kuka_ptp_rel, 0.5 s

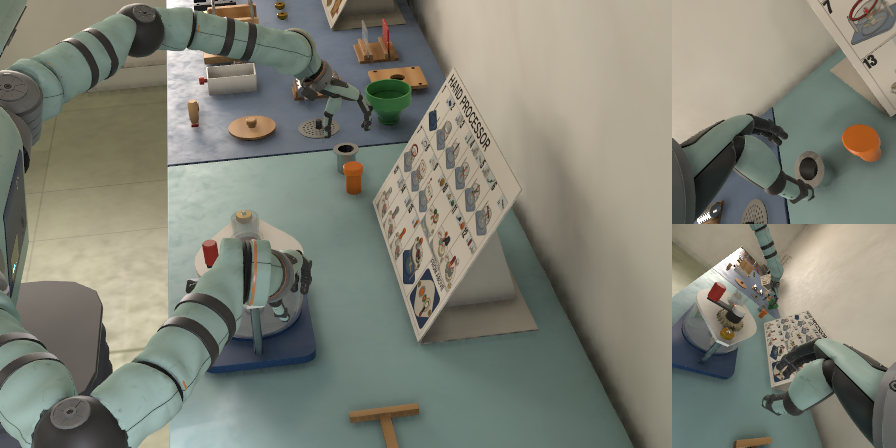R joints 63 76 -46 121 106 -50 10, 470 -138 208, 13 23 -97, 48 84 26, 36, tips 12 15 105, 20 63 105, 5 64 106. L joints 84 73 -101 54 116 -38 24, 632 541 94, 0 0 -100, -96 -27 0, 66, tips 13 0 105, 20 -78 105, 6 -78 105. Torso joints 235. Base. Camera 419 -1298 1082, 8 83 -55, 99 -12 -4

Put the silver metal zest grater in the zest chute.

R: GRIP(36.3)
L: PTP_REL {A1 -0.30, A2 -0.03, A3 -0.01, A4 0.11, A5 -0.23, A6 0.40, A7 0.06}
L: GRIP(66.2)
